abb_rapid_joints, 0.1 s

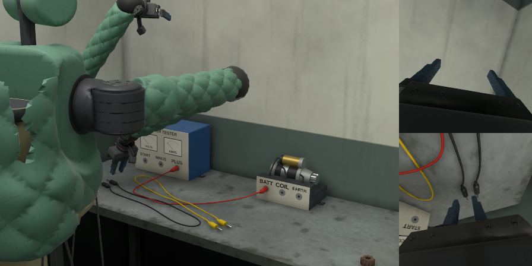R joints 90 20 -117 98 -109 37 -153, 767 120 74, 22 41 -89, -88 48 0, 30. L joints 69 7 -36 110 5 -102 37, 847 -17 674, 95 -2 -32, 2 100 0, 110. Torso joints 826. Base. Camera -1237 -912 867, 91 31 -28, 32 -95 0
T_ROB_R: MoveAbsJ [89.7,19.6,-117.2,97.8,-108.9,37.4,-152.7], vmax, fine, tool0;
T_ROB_R: g_MoveTo 29.5;
T_ROB_L: MoveAbsJ [68.9,7.1,-36.3,109.8,4.6,-102.3,37.4], vmax, fine, tool0;
T_ROB_L: g_MoveTo 110.0;
Set_torso [825.7];
Set_base [0.0,0.0,0.0];

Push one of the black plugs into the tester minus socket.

T_ROB_R: MoveAbsJ [87.6,19.2,-116.9,95.7,-110.3,34.7,-154.1], vmax, fine, tool0;
T_ROB_L: MoveAbsJ [68.9,7.0,-36.3,109.8,4.6,-102.3,37.4], vmax, fine, tool0;
Set_base [0.1,0.0,0.0];
